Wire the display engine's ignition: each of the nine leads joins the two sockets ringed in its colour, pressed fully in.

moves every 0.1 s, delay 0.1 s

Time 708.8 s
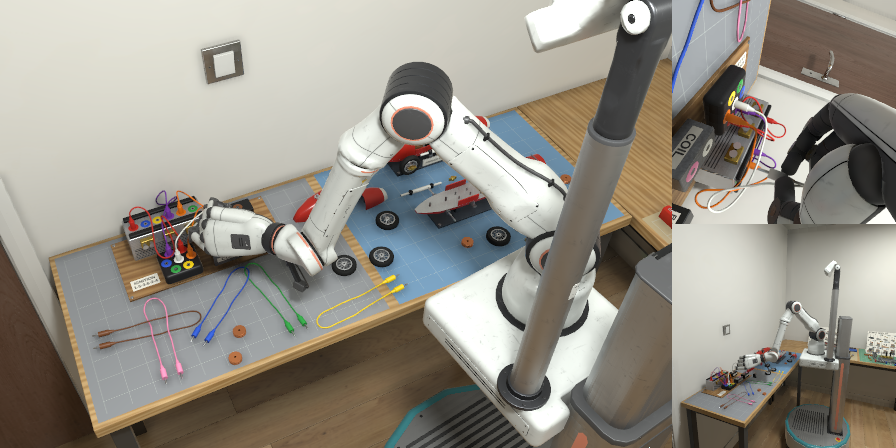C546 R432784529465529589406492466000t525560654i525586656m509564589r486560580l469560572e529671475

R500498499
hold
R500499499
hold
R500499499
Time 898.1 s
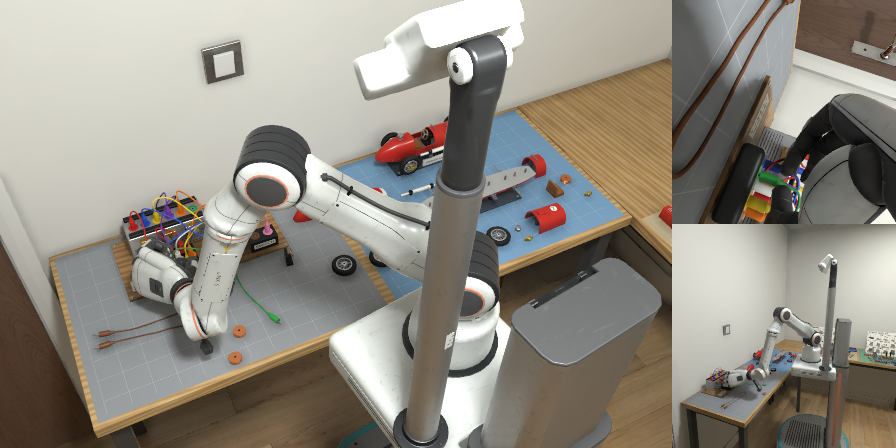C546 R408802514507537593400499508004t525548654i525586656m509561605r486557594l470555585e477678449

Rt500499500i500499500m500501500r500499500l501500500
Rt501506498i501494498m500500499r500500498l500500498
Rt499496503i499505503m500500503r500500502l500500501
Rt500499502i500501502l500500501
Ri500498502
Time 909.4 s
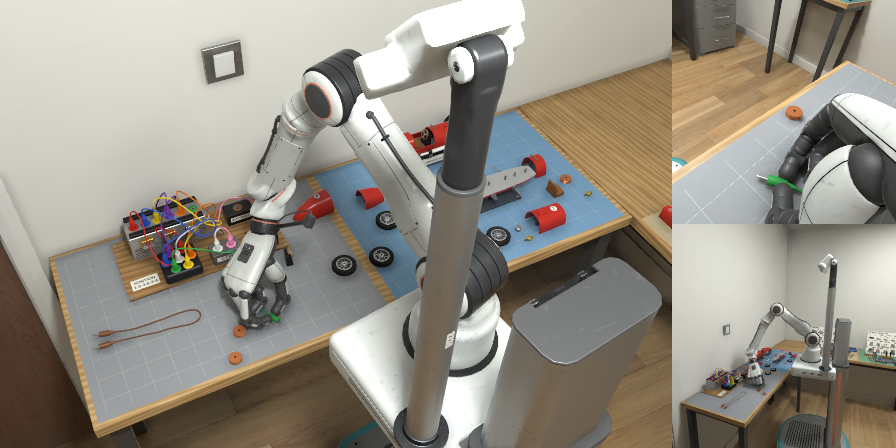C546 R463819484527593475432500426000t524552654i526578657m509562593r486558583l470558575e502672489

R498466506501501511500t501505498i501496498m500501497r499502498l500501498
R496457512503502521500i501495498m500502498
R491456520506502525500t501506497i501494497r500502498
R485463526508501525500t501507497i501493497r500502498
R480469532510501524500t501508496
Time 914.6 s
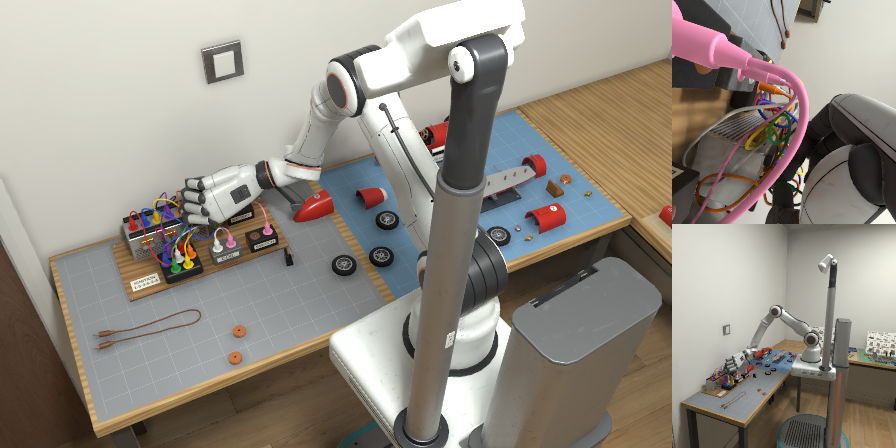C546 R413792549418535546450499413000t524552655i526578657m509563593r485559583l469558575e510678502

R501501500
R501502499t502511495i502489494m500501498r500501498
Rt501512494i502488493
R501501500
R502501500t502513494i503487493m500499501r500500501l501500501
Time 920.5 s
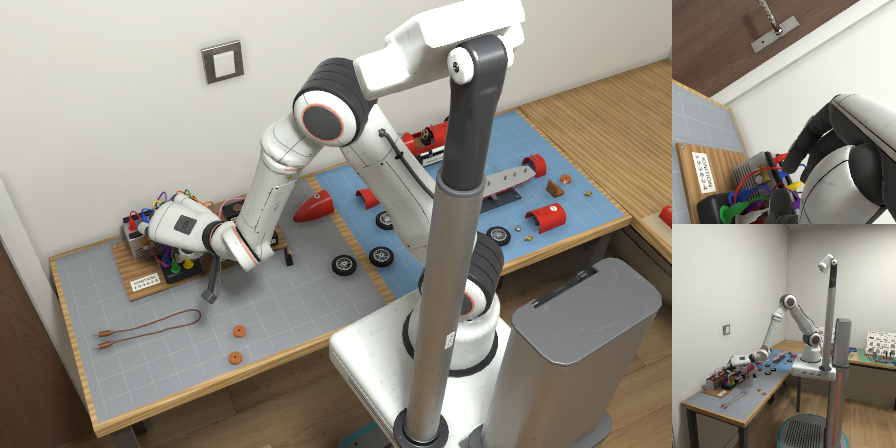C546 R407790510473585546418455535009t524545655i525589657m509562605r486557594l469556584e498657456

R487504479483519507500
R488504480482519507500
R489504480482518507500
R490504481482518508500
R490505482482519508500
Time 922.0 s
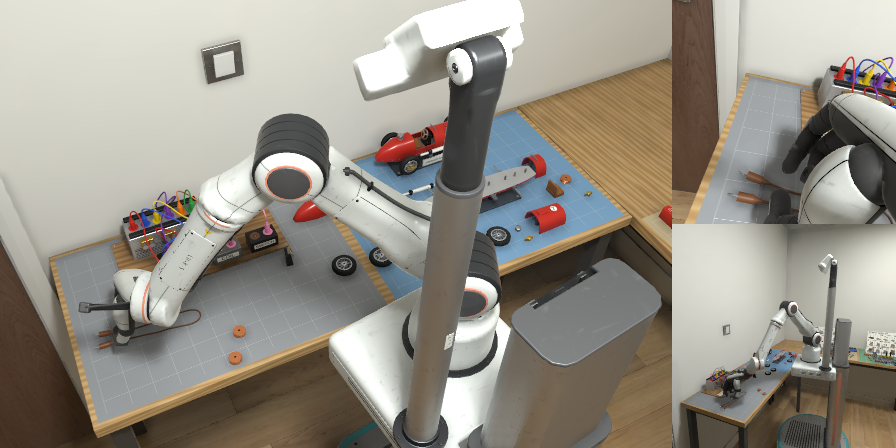C546 R385808471463593493479499598009t524545655i525589657m509562605r486557594l469556584e483669442

hold
hold
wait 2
R501499501
R501499502
hold
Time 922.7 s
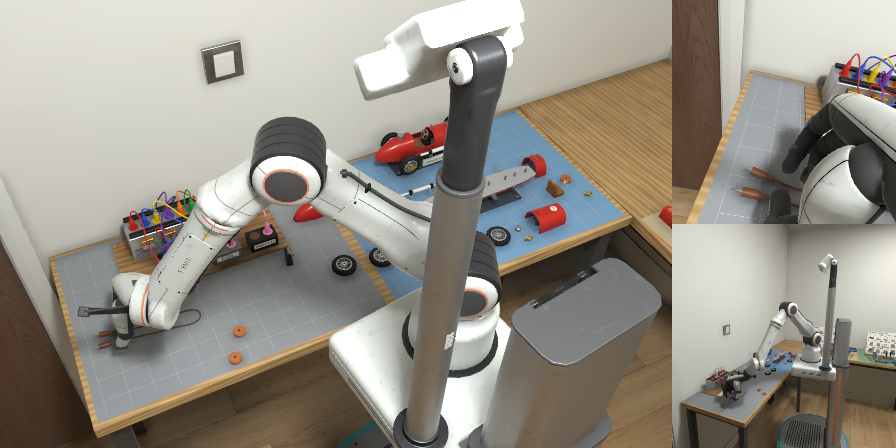C546 R385808471463593492478499598009t524545655i525589657m509562605r486557594l469556584e483669442

hold
hold
R493500498
R484502496
R473507493
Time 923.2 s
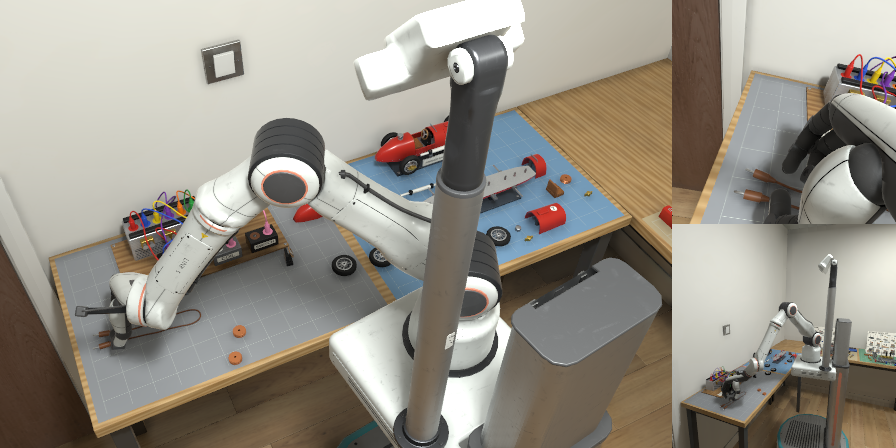C546 R381809470463593492478500598009t524545655i525589657m509562605r486557594l469556584e482671442

R467511493500501501500
R474514495
R487514497
R496510498
R500506499
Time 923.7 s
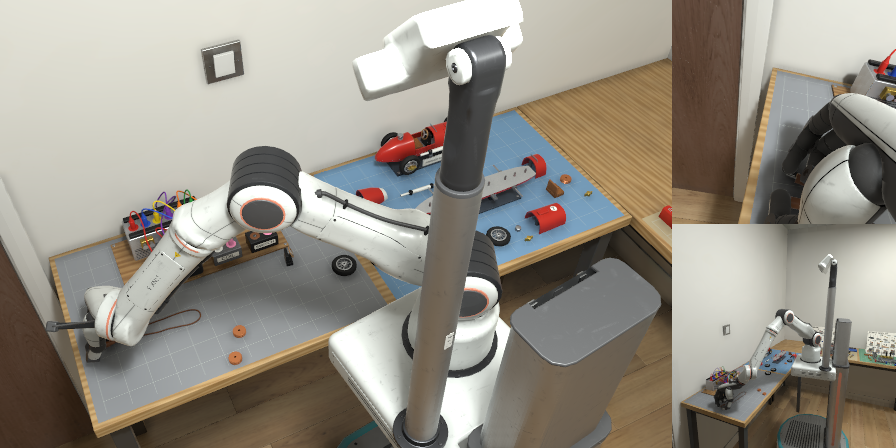C546 R370816468463593492479500598009t524545655i525589657m509562605r486557594l469556584e474682440

R505502501
R510500502500500500500
R512499502
R512499502
R512499502
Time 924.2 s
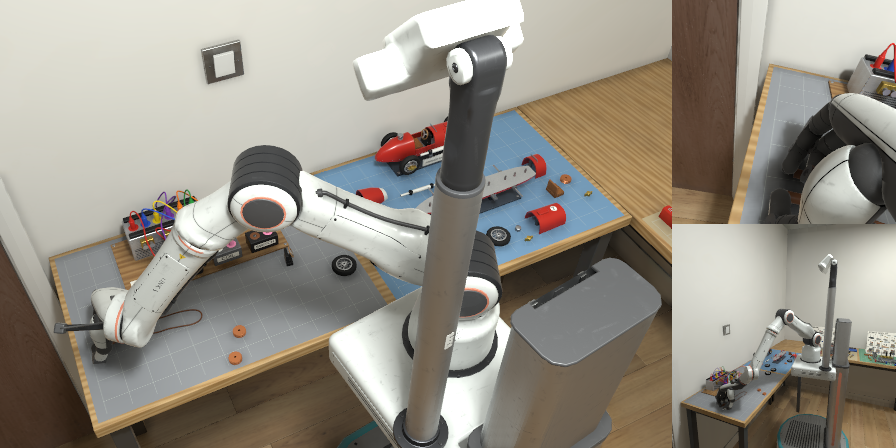C546 R374817469463592493479499598009t524545655i525589657m509562605r486557594l469556584e475680441

R511499502
R506496501i500499499
R503492502
R506491507i500499500
R512494513
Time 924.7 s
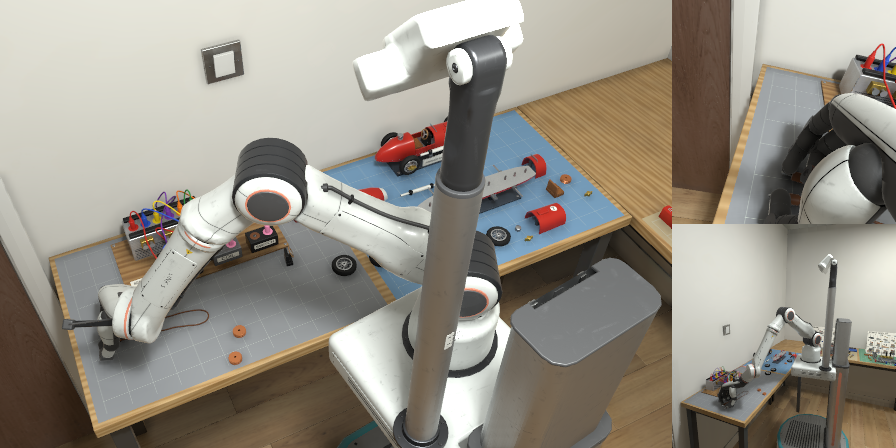C546 R377815470463593493479499598009t524545655i525588656m509562605r486557594l469556584e477677442

R514499516
R513504515
R508504509
R504501503
hold
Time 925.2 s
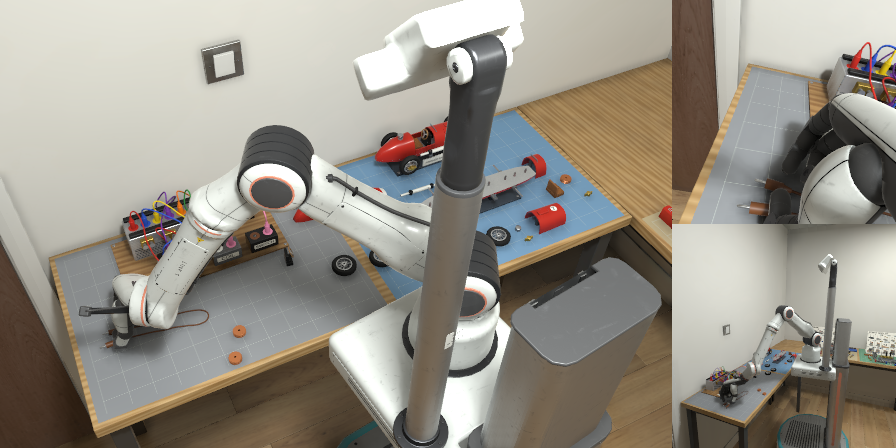C546 R382816476463593492479500598009t524545655i525589657m509562605r486557594l469556584e479675445

hold
R499498501500497500500
R499498502500494500500
R500501503500494500500
R500506502500496501500
R500507501500498501500
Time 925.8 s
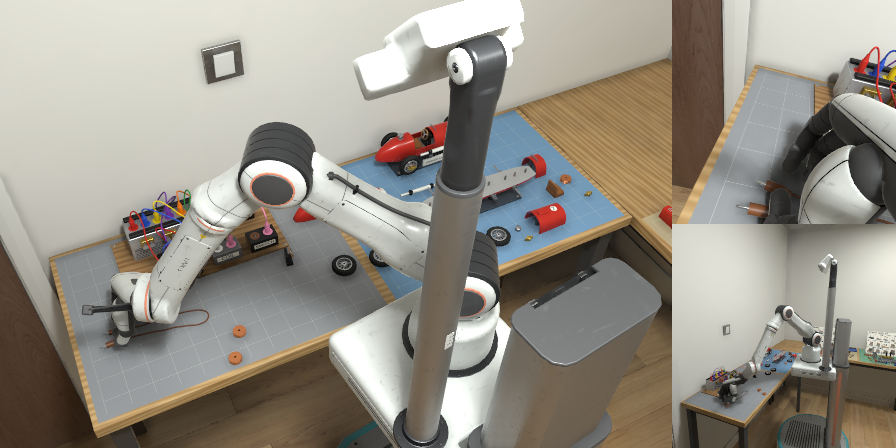C546 R381816477464593490472499596009t524545655i525589657m509562605r486557594l469556584e478676447

R501506500
hold
R501502499
Rt500498501
hold
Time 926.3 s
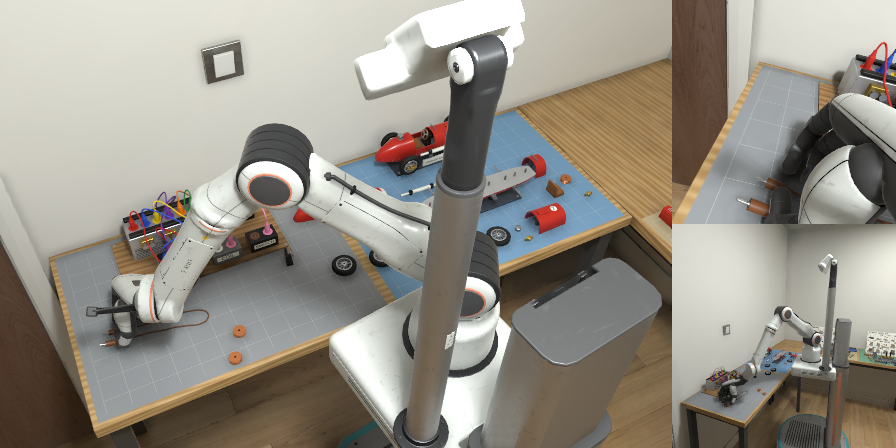C546 R381818477463592489471500596007t524546653i525589657m509562605r486557594l469556584e478677447

Rt500497502
hold
hold
R501501499t500496503
hold
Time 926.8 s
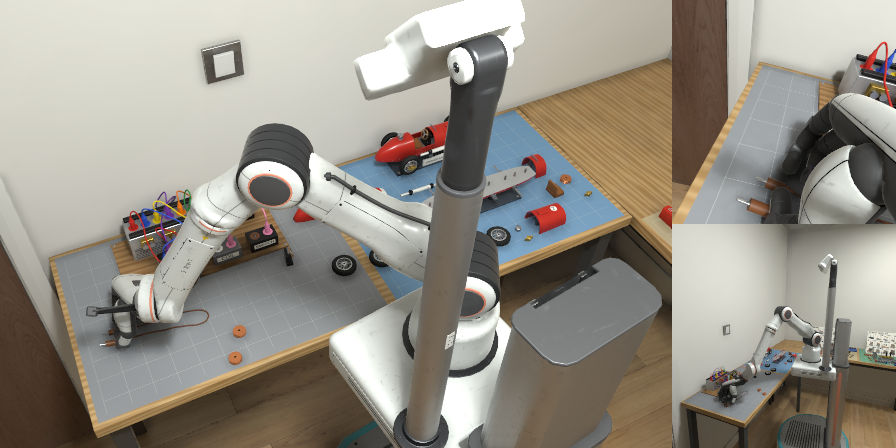C546 R381818477463592489471500596008t524546654i525589657m509562605r486557594l469556584e478676447

hold
R501501499t500502501i501496500
Rt500504500i501495500
Rt500504500i501494500
Rt500503500i500494500
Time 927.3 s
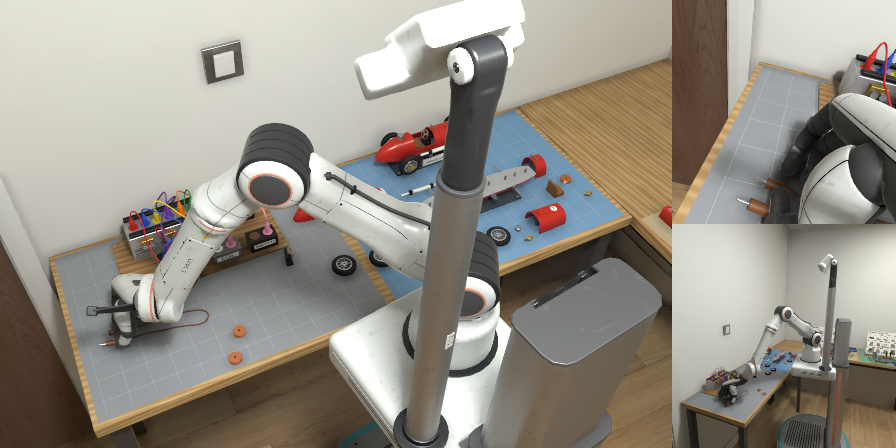C546 R381818477463592489471500596003t524549654i526585657m509562605r486557594l469556584e478676447

Rt500497501i500494500
Ri500494500
Ri501494500
Rt500501500i500499499
Rt501505499i501497498m500500499r500501499l501500499
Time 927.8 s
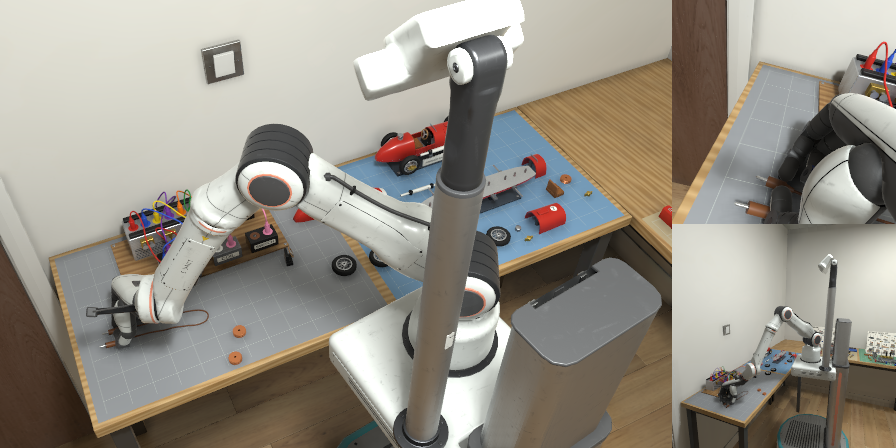C546 R381818477463592489471500596000t524548654i526577658m509562605r486557594l469556584e478677447

Rt500506499i500497498m500500496r500501496l501500497
Rr500500496l501500496
Ri500496498m500500495r500500496
Rt500504499i501495498m500500496r500501496l500501497
Rt501505498m500500496l500501497
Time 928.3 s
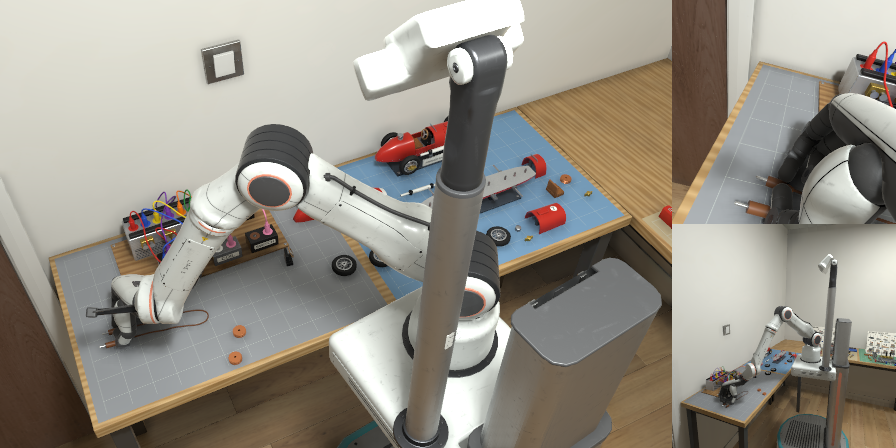C546 R381818477463592489471500596000t524551654i526576657m509562600r486557589l470556580e478677447

Rt501506498i501494497m500500496r500501497l500501497
R501498499501499500500t501507498i501493497r500501497l500501497
R501491499504496500500t500508497m500501497r500501497
R501480499509492501500i502492496m500501497r499501497
R501466498515486502500
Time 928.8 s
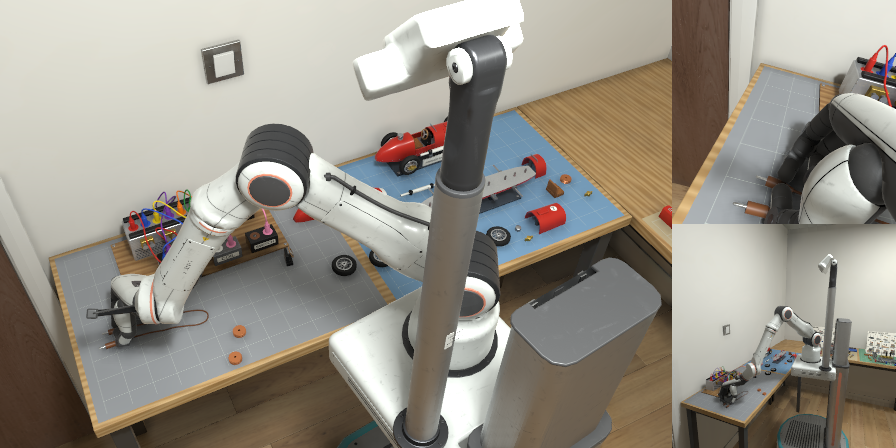C546 R381816477464593492467495594000t524551655i526576657m509563595r486559584l469558576e479674446

R502457497520482502500t501509496i502491495m500500498r499501498l501501498
R502454497521481503500t501510495m500500498r500502497
R503454497520481504500i501490494m500500497l500501498
R505454498519482505500
R507455498519482506500
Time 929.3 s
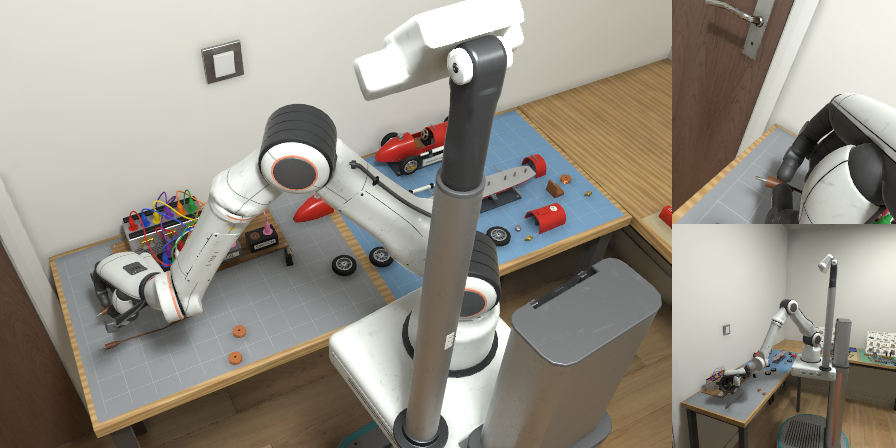C546 R382790477457589515438459567000t524551655i526576657m510563590r486561581l469559574e491662444

R509455499518482507500
R511456499516483508500
R512455500516483508500m500501499r500501498l501500499
R512457500515483508500
R513456500514483509500
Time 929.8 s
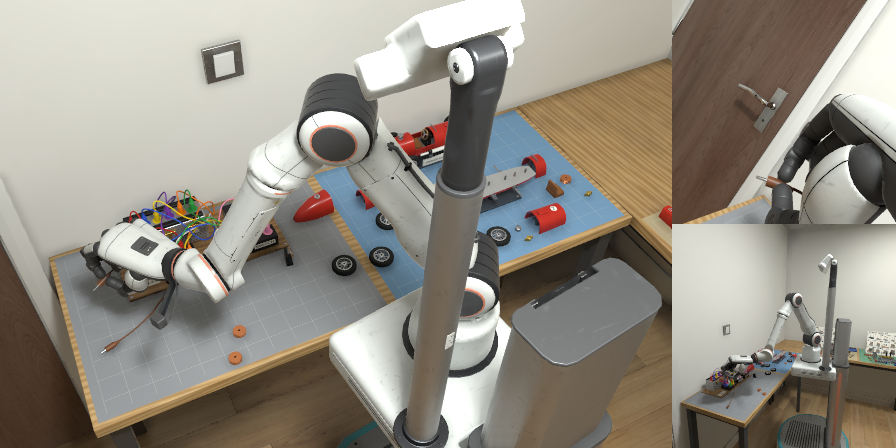C546 R386767476440576525430435531000t524551655i526576657m510564589r486561580l469559573e505652447

R514457500514484510500
R514457501514484510500
R514457501513484510500
R514457502513484511500
R515458503514485511500
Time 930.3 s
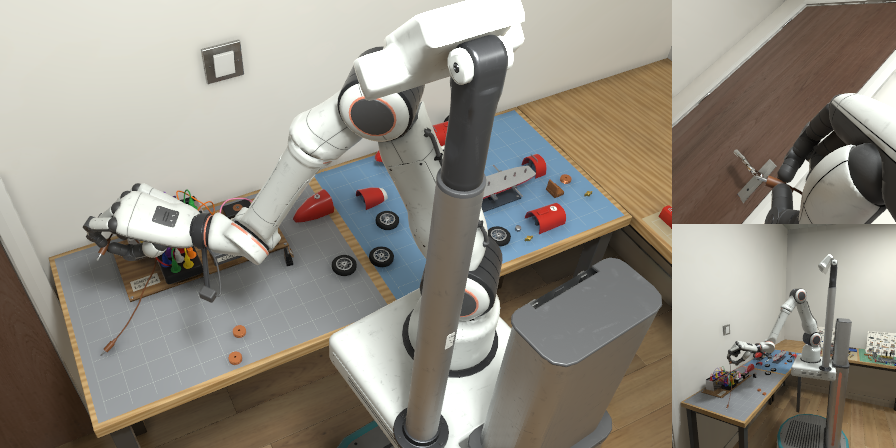C546 R392743476421557522440421490000t524551655i526576657m510564589r486561579l469559572e519646451

R517458504515485510500
R520459506515485510500
R524461508515485509500
R528464510516486508500
R532468513518486506500
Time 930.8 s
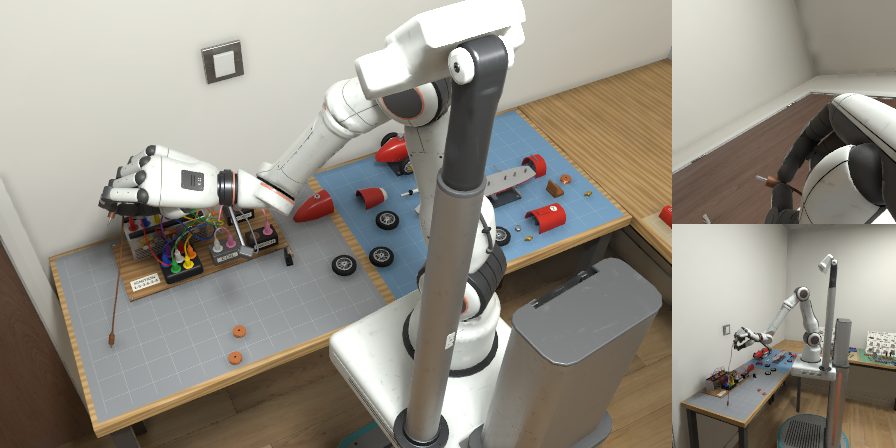C546 R403720477408537512462421452000t524551655i526576657m510564589r486561579l469559572e531642453

R536473516518486505500
R539479518519487503500
R540484519520487500500
R540489520520487498500
R541492521521486496500
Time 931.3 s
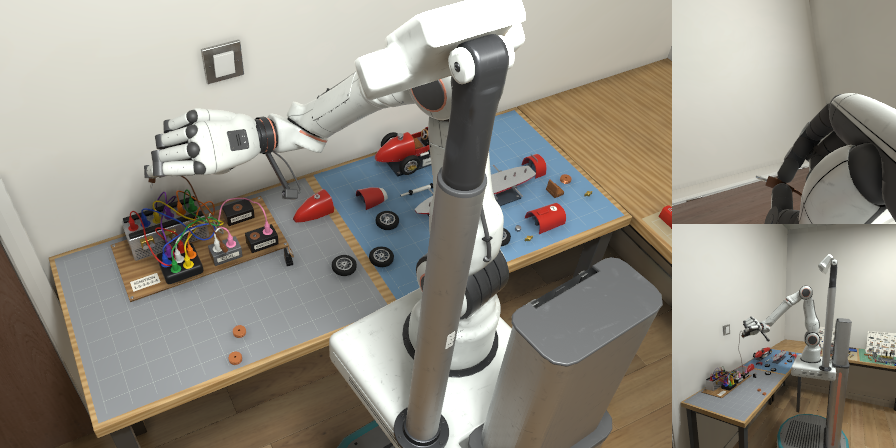C546 R423708485404530499483443419000t524551655i526576657m510564589r486561579l469559572e540640452

R541495521522485493500
R540496521523485491500
R537497520522485490500
R535497519522484488500
R533498518521484487500
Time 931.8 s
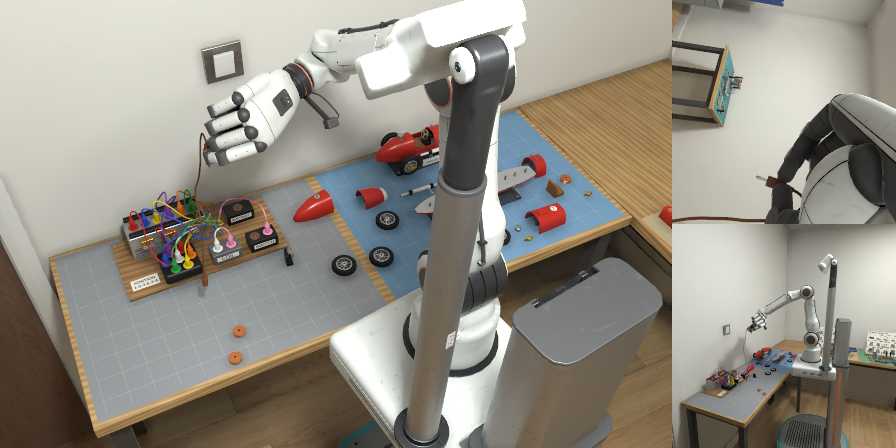C546 R445708495412545488504483402000t524551655i526576657m510564589r486561579l469559572e543640452

R531499516520484487500
R530501516519484485500
R529503515518484484500
R527507514516483482500
R522513512513482482500
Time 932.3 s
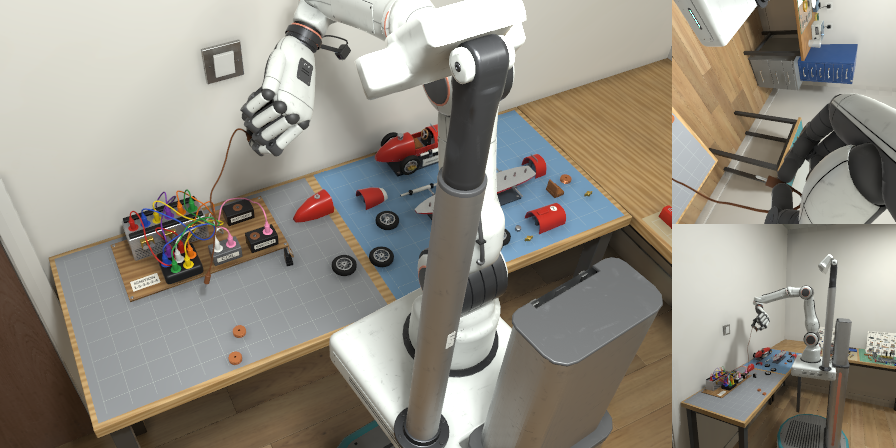C546 R463711503432571484535513407000t524551655i526576657m510564589r486561579l469559572e541641454

R514519510511481481500
R505523507509480481500
R496524507509479481500
R490523509509479482500
R487522511509479483500
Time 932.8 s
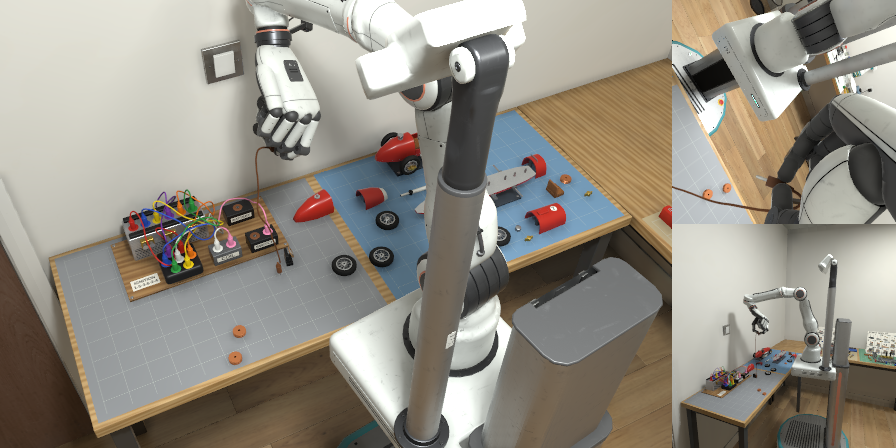C546 R469723508468593481571510430000t524551655i526576657m510564589r486561579l469559572e528645464

R487521514508483487500
R490520516500496498500
R493519518492509509500
R495518520488517516500
R494518521488519519500
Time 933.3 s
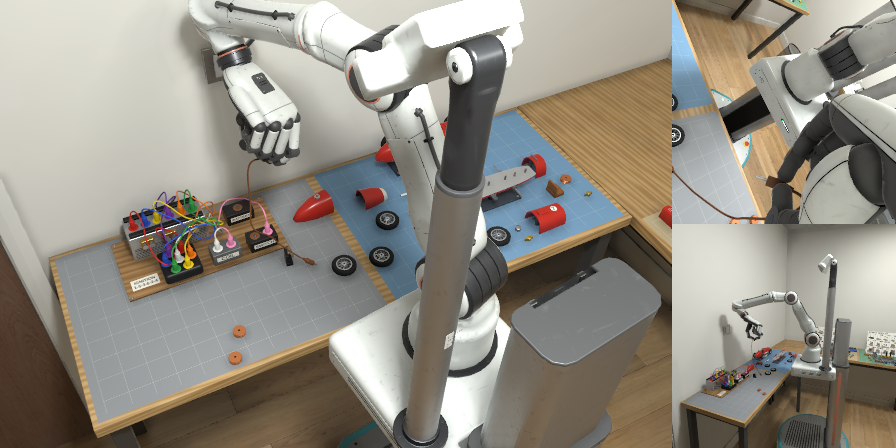C546 R464735516475594477577505437000t524551655i526576657m510564589r486561579l469559572e520652475

R494517521488519520500
R493517521488520520500
R492517521489521519500
R492518520490521519500
R491517521491521519500
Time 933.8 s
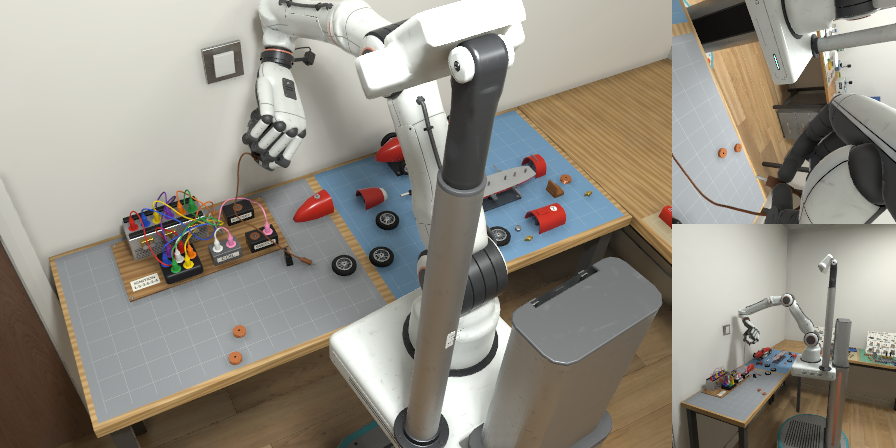C546 R457744527437573473547508412000t524551655i526576657m510564589r486561579l469559572e526657487

R490518522491522518500
R489519522492524518500
R489520522493525517500
R488521522493525516500
R485521524494526514500
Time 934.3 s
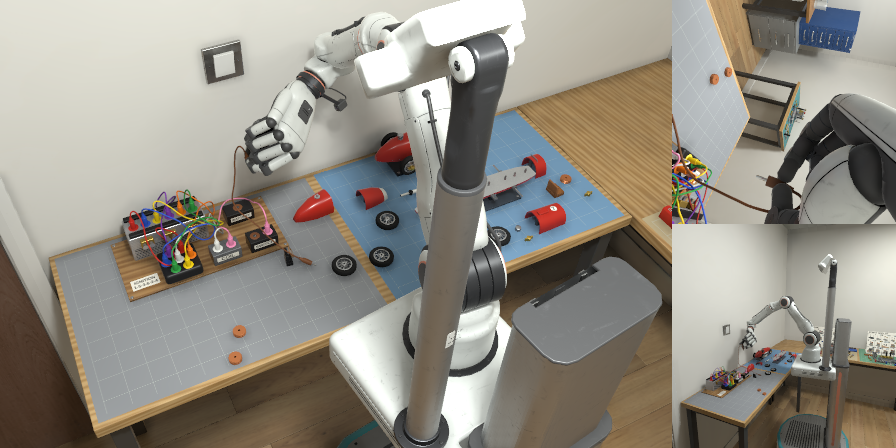C546 R450753540411545496505501400000t524551655i526576657m510564589r486561579l469559572e531662496

R484523525496527512500
R483526525498528510500
R483529524499528507500
R484533522500528503500
R487537516501526499500
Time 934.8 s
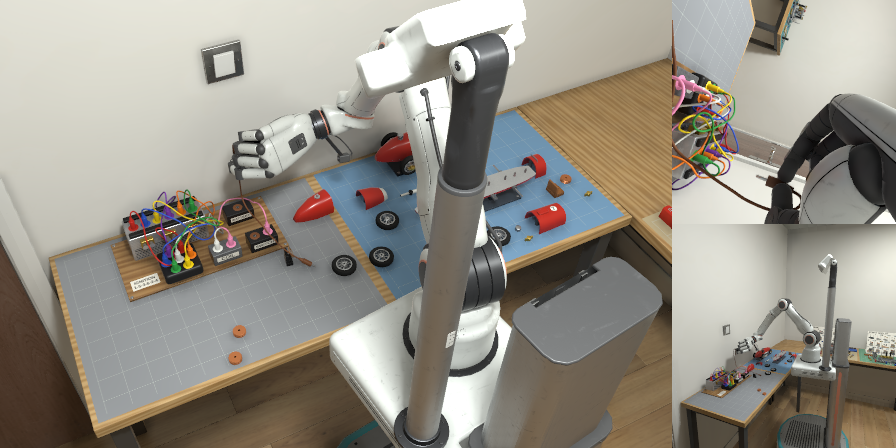C546 R440767555412529538458491410000t525551655i526576657m510564589r486561579l469559572e529667500

R491539510501523496500
R497535503501519494500
R500526499500514494500
R501513499
R502503500
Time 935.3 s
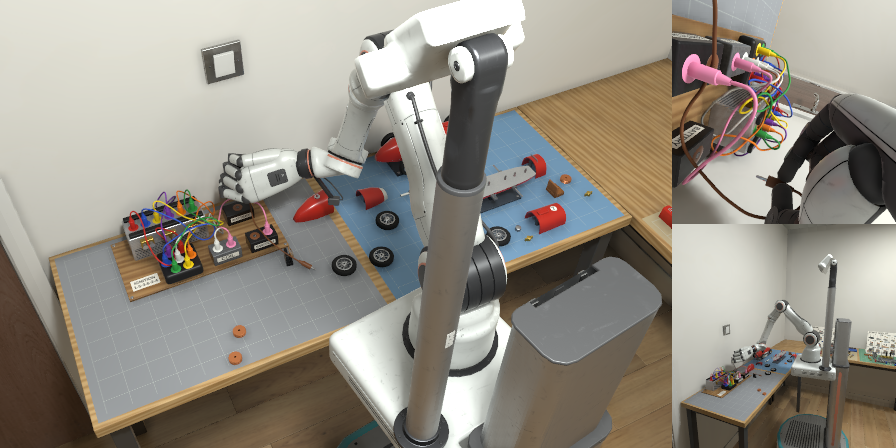C546 R437784560432534564430496428000t525551655i526576657m510564589r486561579l469559572e523668500

hold
hold
hold
R501506499
R501514499501500499500
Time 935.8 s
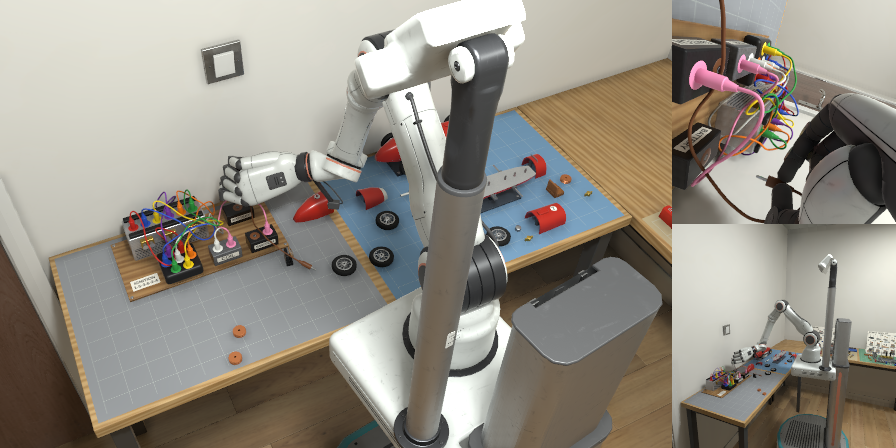C546 R437785560432534565430496429000t524551655i526576657m510564589r486561579l469559572e522669500

R502523499
R502529499501500499500
R502525498
R501515499
R501510499
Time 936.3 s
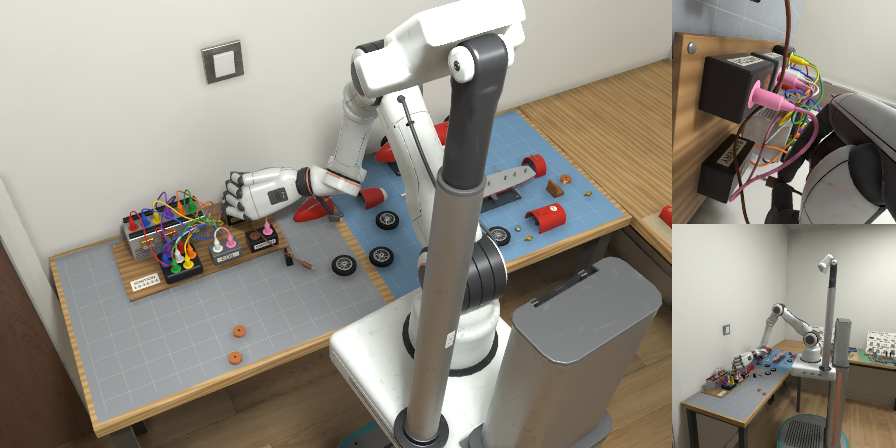C546 R437798560432534565430498429000t524551655i526576657m510564589r486561579l469559572e520677506

R501507499
R501505499
R501503500
R501502500
hold
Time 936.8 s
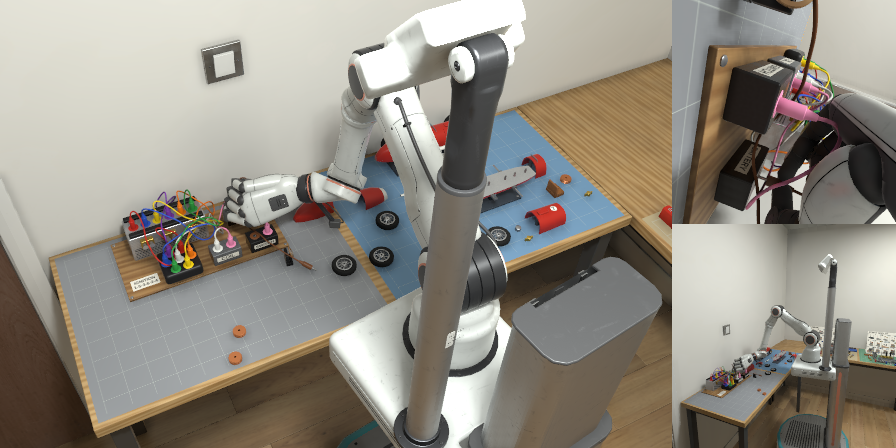C546 R437801560432534565430498429000t524551655i526576657m510564589r486561579l469559572e519680508

hold
R500501499t502513494i503488493m500500501r499500500
R500502499t503520489i504481488r500499501l501500501
Rt504525486i505477484
R501502500
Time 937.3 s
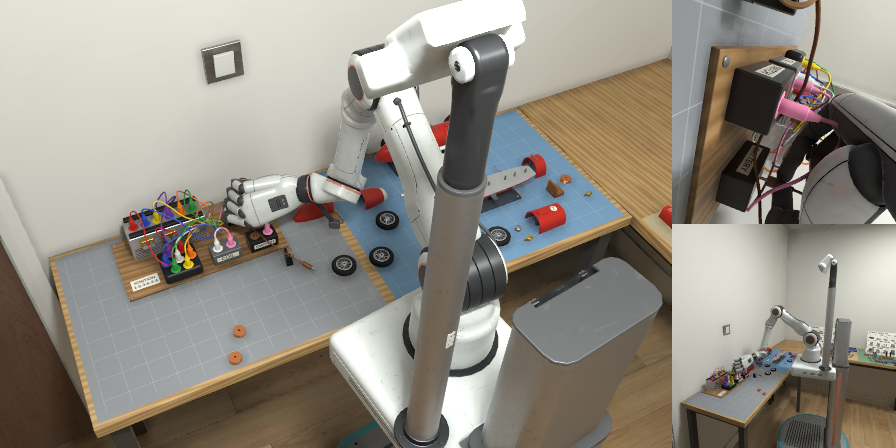C546 R437802560433535565430498429000t524551655i527576657m509564590r486561580l469559573e519680508

Rt505526486i505476484m500500499r499501499l500500499
R500501500
hold
R501501499
hold
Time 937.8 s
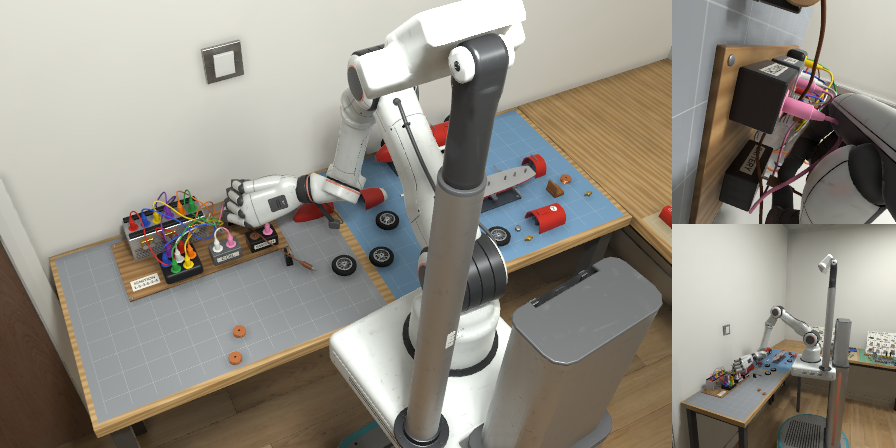C546 R437802561433535565430498429000t524552655i526576657m510564589r485561579l469559572e519680508

hold
hold
R500502498500500501500
R500504497499500502500
R501506497498501503500
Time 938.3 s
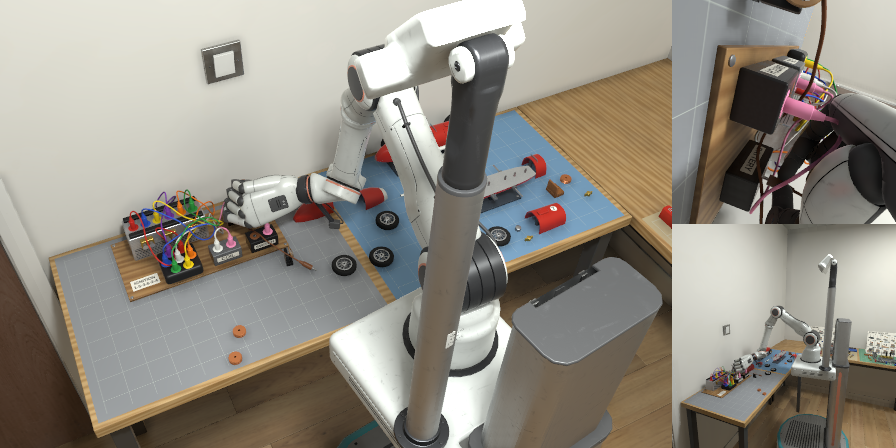C546 R437802560432535565430498429000t524552655i526576658m510564589r485561579l469559572e519681508

R501508497
R501509497499500502500
R501510497499500502500
R501510498499500503500
R501510498
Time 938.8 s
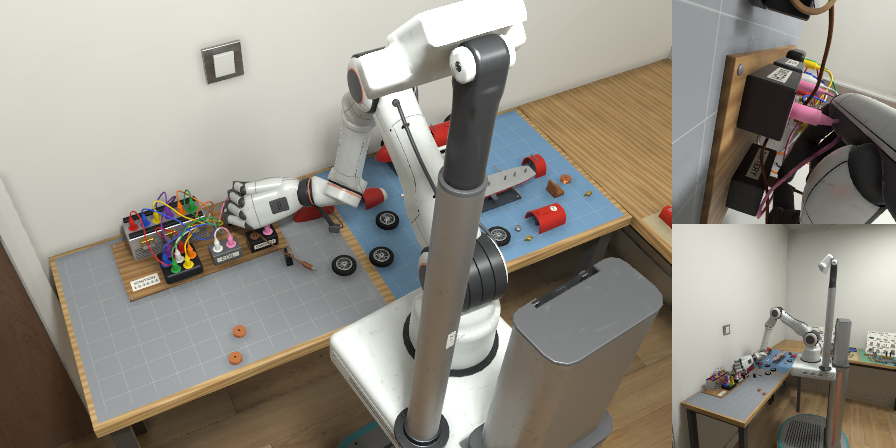C546 R437804560432535564430493429000t523552655i526576658m510564589r485561579l469559572e519683510

R501511498
R501511498t506526486i506475483
R501511498
hold
hold
R501505499
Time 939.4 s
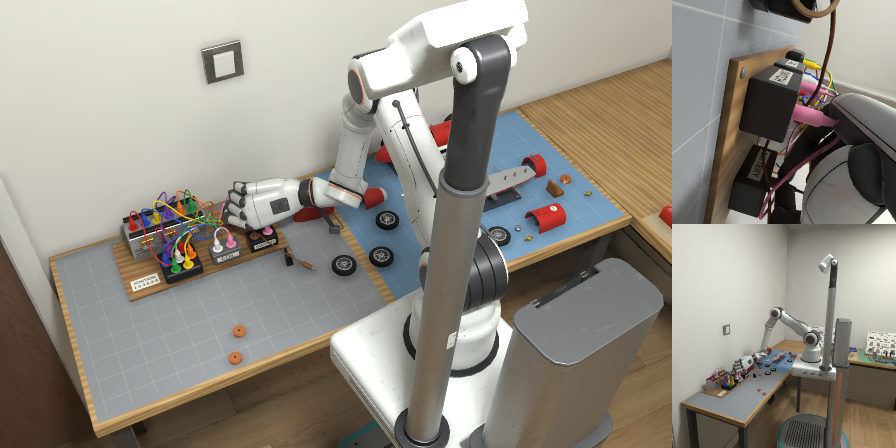C546 R438805560432536564430493429000t521552655i526577658m510564589r485561579l469559572e519684510

R501501500t506518490i504483488m500500503r500499502l501499502
R501500500t504504497i501499495m499499506r500499506l501498504
R501499500t503494499i499511498m499496512r501497511l501497510
Rt502492500i498513499m499498512r500498507l501498506
Rt501491501i498512501r500499504
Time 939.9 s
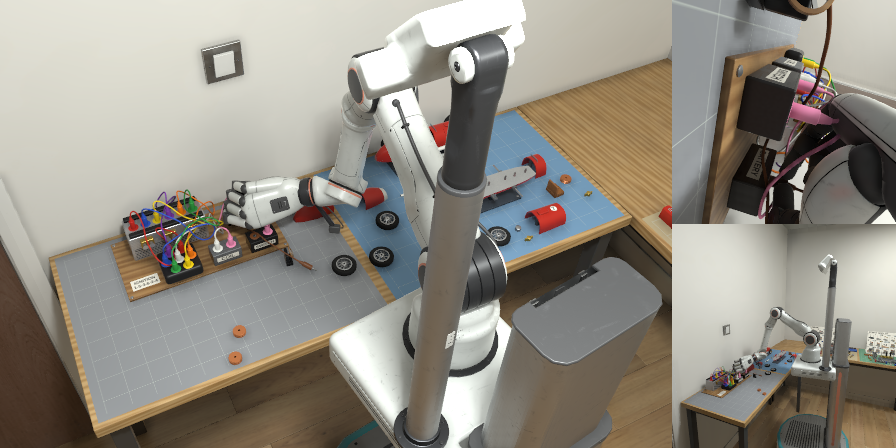C546 R438804560432536564430492429003t524548654i525585656m509561600r486558589l469556581e519683510

Rt500495501i499504501m500502505r500500503l501500502
Rt500499500m500501503
Ri500498500m500500502r500500503l500500502
Rr500499502l500500502
Rt500501500r500499502
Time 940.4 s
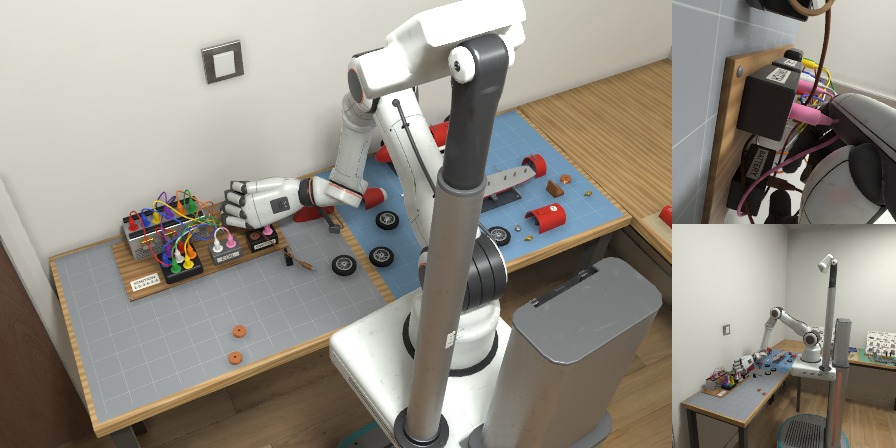C546 R438804560432536564430492429010t524544654i525589657m509562605r486558592l469556583e519683510

Rl501500502
R501499499
R503491497
R506483494501499501500
R516477485498498502500
R525473477493496502500
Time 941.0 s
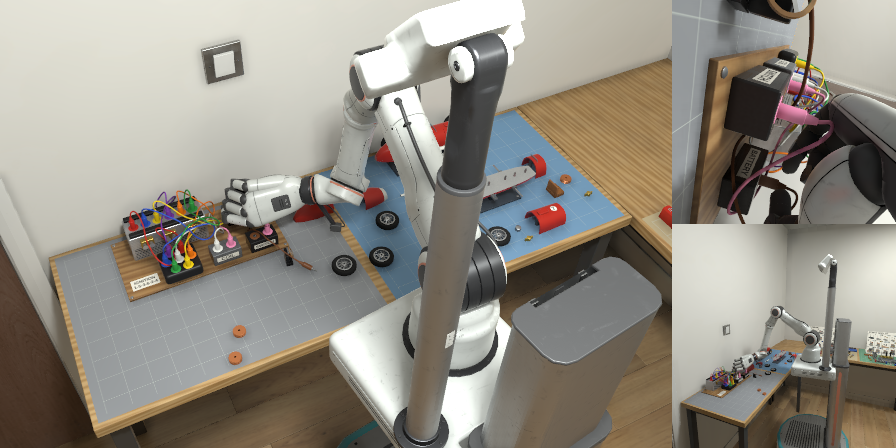C546 R440799558431535563430492429009t524545655i525589657m509561605r486557594l470556585e522677507

R525475477485492500500
R521478480479488497500
R520484481477486493500
R521489479477485490500
R521495478479485486500
